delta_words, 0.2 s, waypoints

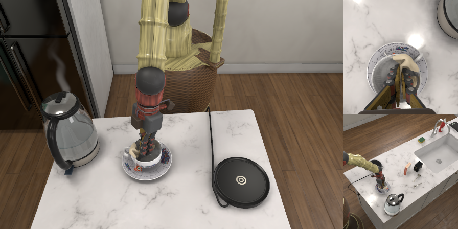R -91 733 560, -12 99 -10, -62 1 78, 2. Camera 788, 0 71 71, 100 0 0

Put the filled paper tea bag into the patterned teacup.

R down 1 tipaway 0 open 20
